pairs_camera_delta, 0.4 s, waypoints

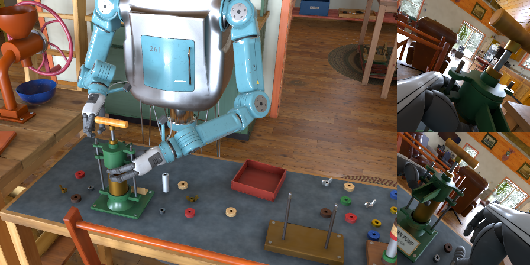R -325 14 1203, 2 97 25, -26 25 -93, 13, tips 17 27 106, 17 67 107, 6 43 74. L -238 99 1101, -91 18 37, 24 -50 83, 46, tips 10 -17 124, 23 -77 125, 5 -80 125. Base. Camera 788, 0 -86 -51

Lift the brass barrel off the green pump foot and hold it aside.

R: position x=+0 y=-1 z=+1 grip=+1 thumb thumb_x=+0 thumb_y=+0 thumb_z=+0 index index_x=+0 index_y=+0 index_z=+0 middle middle_x=+0 middle_y=+0 middle_z=+1 | L: position x=+1 y=-20 z=-11 rotation rx=-0.2 ry=-0.1 rz=+0.2 grip=-15 thumb thumb_x=+10 thumb_y=-40 thumb_z=-14 index index_x=-1 index_y=+23 index_z=-5 middle middle_x=+0 middle_y=+21 middle_z=-6 | base forward=+0 left=+0 turn_left=+0.0
